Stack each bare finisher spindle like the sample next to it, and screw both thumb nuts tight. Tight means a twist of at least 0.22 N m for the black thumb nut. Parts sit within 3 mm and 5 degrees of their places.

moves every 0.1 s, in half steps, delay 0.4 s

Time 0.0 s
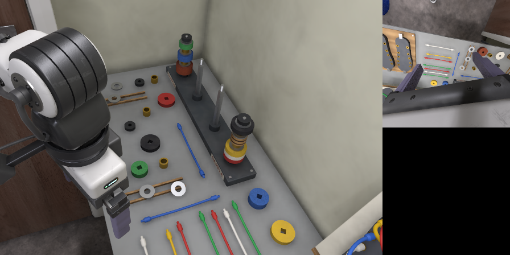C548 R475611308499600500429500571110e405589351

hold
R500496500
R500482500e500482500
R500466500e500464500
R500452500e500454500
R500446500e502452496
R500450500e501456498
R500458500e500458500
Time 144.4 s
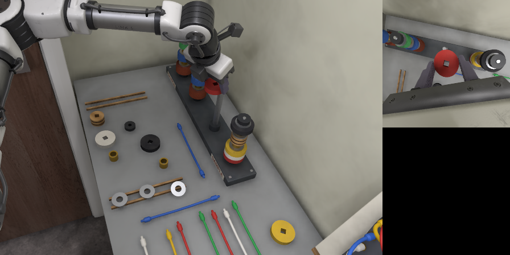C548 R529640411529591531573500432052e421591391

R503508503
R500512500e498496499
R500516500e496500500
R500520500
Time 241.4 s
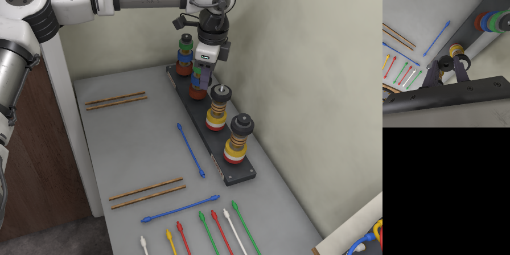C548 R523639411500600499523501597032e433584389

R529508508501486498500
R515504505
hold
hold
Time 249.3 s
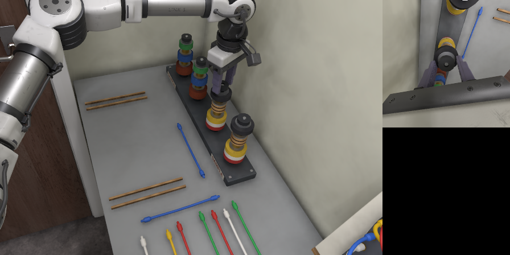C548 R533646416500600500440500420044e447585387

hold
R500500500500500500479
hold
hold
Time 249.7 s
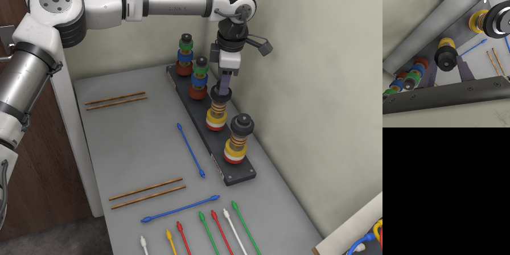C548 R533646416500600500496500400044e448583386

hold
hold
hold
R502500501500508500500
R502502501500546500500
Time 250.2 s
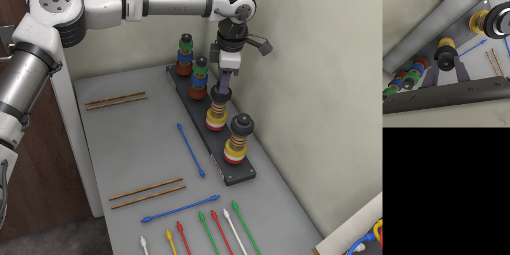C548 R533646416500600500497500400033e448583386

R500502500500588500500e498514506
R499502502500610500500
R499502502500614500500e498516506
R500502500502614501500
R500502500502614501500
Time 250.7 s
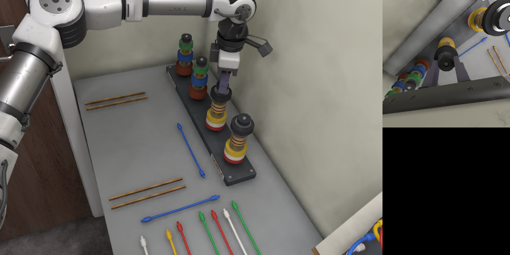C548 R533646416500600500484500401033e448584386

R500502500502614501500e498516506
R499502502503614499500
R499502502501614498500e498508504
R499502502500614500500
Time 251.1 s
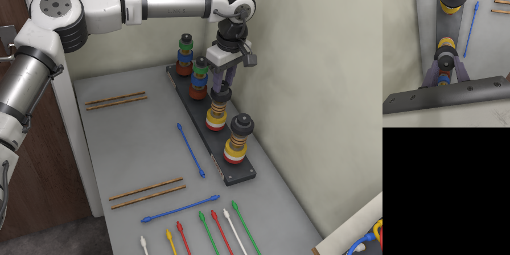C548 R533646416500600500417500444033e447587388

R502502501503614499500
R502502501503612499500e500512504
R499502502502612501500
R499502502502614501500e499508502
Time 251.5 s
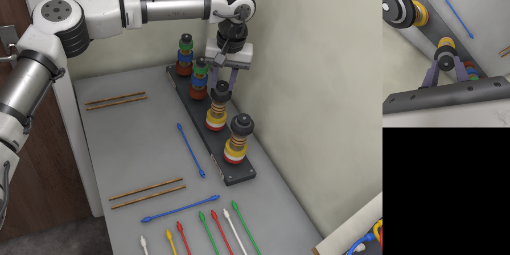C548 R533646416500600500403500524033e447591389

R499502502502614501500
R499502502503614499500e498512504
R499502502503614499500
R499502502503614499500e501506503
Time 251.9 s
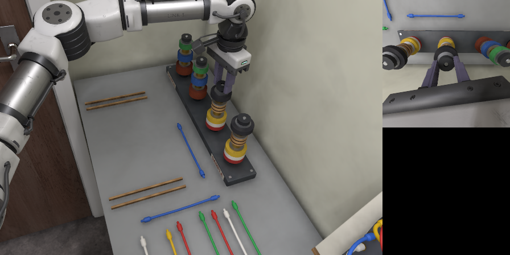C548 R533646416500600500452500588033e447593389

R499502502502614501500
R499502502503614499500e499506502
R499502502503614499500
R499502502503614499500e499504502
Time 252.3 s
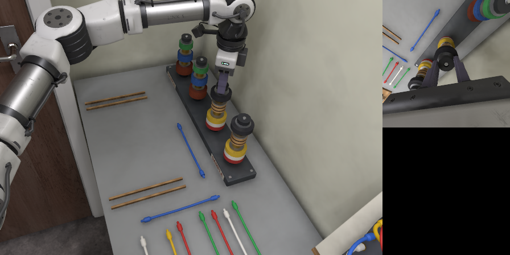C548 R533646416500600499533501594033e447596390

R500502500503614499500
R499502502503612499500
R499502502501612498500e495508502
R499502502501614498500
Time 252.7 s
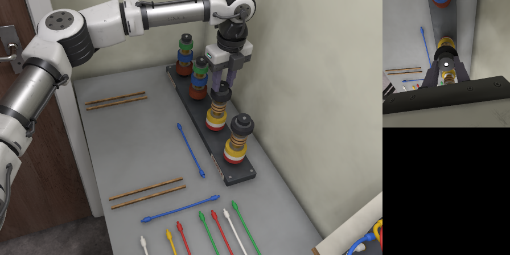C548 R533646416500600499592501539033e447598390

R499502502501614498500e499504502
R499502502501606498500
R499502502501568498500
hold
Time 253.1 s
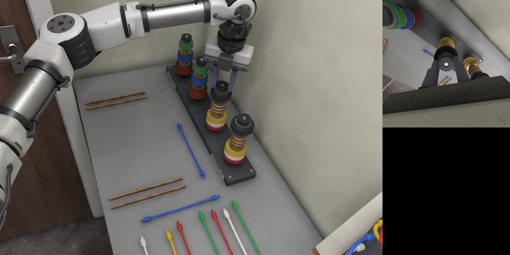C548 R533646416499600500591500459033e448599390

R499502502500504500500
hold
hold
R499502502500500500511
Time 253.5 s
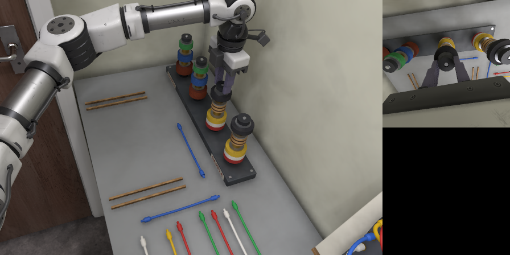C548 R533646416500600500543500410033e448600391

hold
hold
hold
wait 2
R501498498500492500500
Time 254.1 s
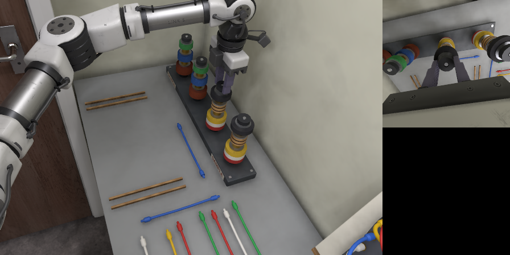C548 R533646416500600500541500409033e448601391

R501498498500452500500e496492498
R500500500500412500500
R500500500498392499500e498492499
R500502500498386499500
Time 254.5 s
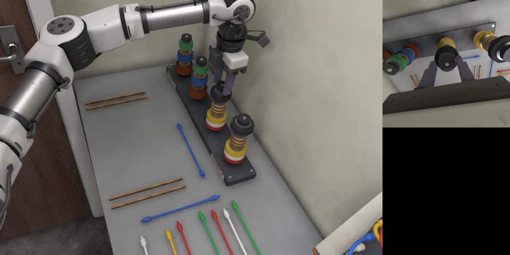C548 R533646416500600500542500409044e447601391

R500500500500386500500e496492498
R500500500500386500500
R500498500500386500500e501488498
R500500500498386499500
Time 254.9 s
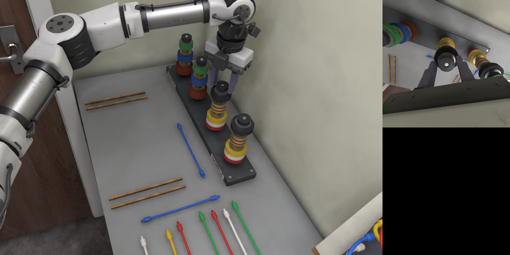C548 R533646416500600500587500451044e447599391

R500500500498388499500e501488498
R500500500498388499500
R500498500500386500500
R500500500500386500500e503490499
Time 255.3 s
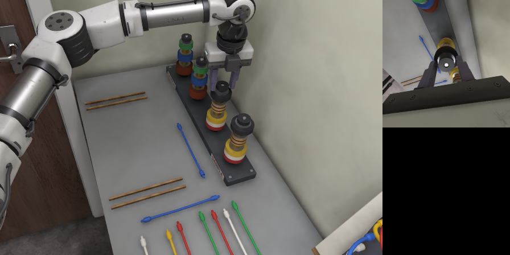C548 R533646416500600500595500532044e447598390

R500502500498386499500
R500500500498386499500e501488498
R500500500498386499500
R500498500498388499500e501488498
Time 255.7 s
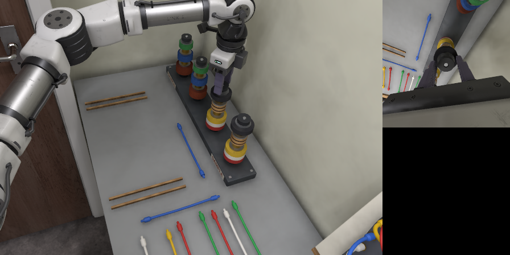C548 R533646416500600500541500591044e447596390

R500500500497388501500
R500500500499386502500e502484494
R501500498500386500500
R500500500500386500500e500484496
